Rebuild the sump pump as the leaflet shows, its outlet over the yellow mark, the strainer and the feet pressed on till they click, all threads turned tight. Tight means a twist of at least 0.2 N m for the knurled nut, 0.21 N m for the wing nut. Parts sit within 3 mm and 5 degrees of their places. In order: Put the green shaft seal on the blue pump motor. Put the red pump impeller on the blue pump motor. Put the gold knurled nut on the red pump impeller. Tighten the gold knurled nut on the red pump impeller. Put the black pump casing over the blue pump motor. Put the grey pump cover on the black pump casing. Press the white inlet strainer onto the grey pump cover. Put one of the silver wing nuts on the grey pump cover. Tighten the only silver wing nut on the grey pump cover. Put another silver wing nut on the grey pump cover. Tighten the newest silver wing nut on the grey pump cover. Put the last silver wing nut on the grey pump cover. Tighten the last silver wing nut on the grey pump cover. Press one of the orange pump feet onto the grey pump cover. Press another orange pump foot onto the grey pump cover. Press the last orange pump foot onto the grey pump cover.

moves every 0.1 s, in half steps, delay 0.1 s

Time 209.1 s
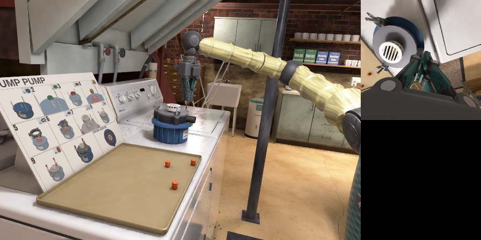C514 R509540520500600499583500556003e626508537

R502522499
R500528500
R501528502
R500522500
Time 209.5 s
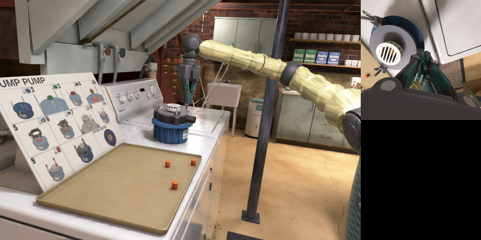C514 R509544520500600500583500556003e626510538

R502516499
hold
hold
R501506502500540500500
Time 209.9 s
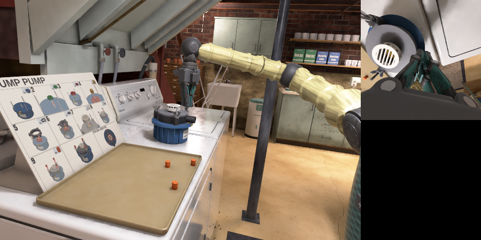C514 R509546520500600499583500556003e626511538

R501506502500580500500
R501504502502594499500
R501504502502594499500
R501504502500594500500
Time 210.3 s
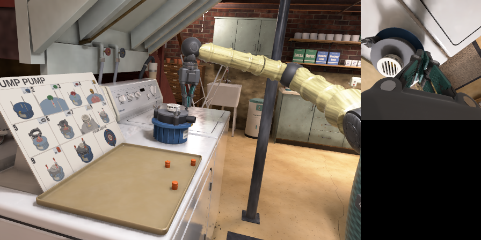C514 R509546520500600500599500513003e627510538

R501504502500594500500
R500504500499594498500
R500504500499588498500
R500504500500556500500
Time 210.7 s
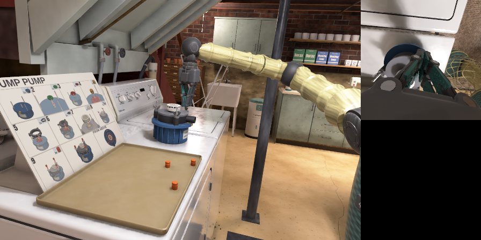C514 R509546520500600500583500445003e627509538

hold
R500504500500504500500
hold
R500504500500500500533
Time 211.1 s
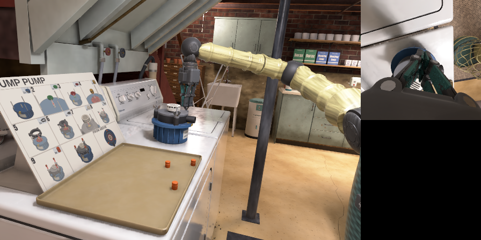C514 R509546520500600500568500426003e627508537

hold
hold
hold
hold
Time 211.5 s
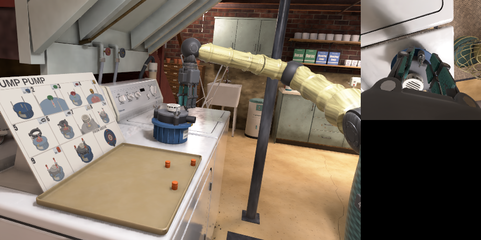C514 R509547520500600500568500426039e627509538

hold
R501500497500494500500
R502502499500458500500
R501506502500418500500
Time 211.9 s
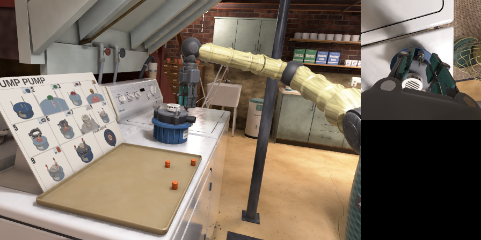C514 R509547520500600500577500436039e627509538

R500506500503402501500
R499502498503398501500
R501500497500398500500
R501500497500398500500
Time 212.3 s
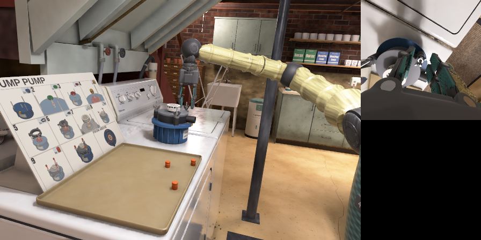C514 R509547520500600500600500508039e627510538

R500502500500398500500
R500502500500398500500
R499502498500398500500
R501500497501398502500
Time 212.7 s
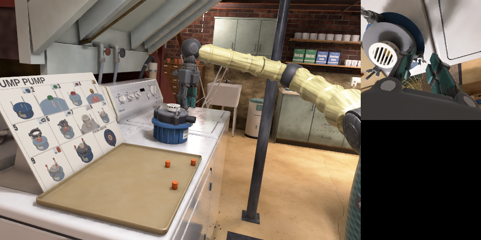C514 R509547521500600500572500569039e627511538

R501500497501398502500
R501502497502400499500
R499502498502398499500
R499500498500398500500
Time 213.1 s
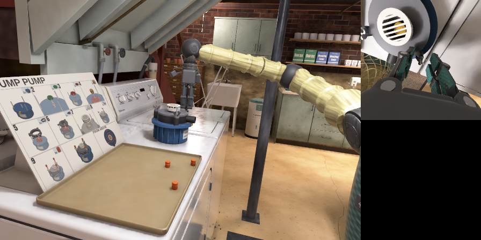C514 R509548520500600500503500600039e627512538

R501500497500398500500
R501500497500402500500
R499500498500438500500
R499502498500478500500
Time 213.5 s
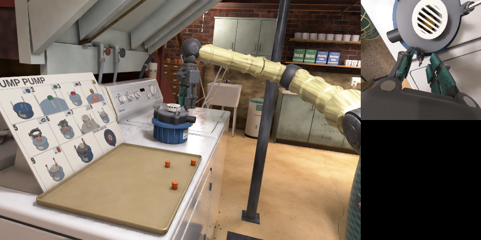C514 R509547520500600500434500575039e626512538

hold
hold
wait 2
R500502500
R501502502
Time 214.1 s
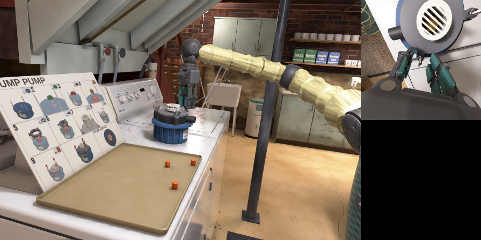C514 R509547520500600500433500574039e626512538

R501502502
hold
hold
R499500498500500500461
hold
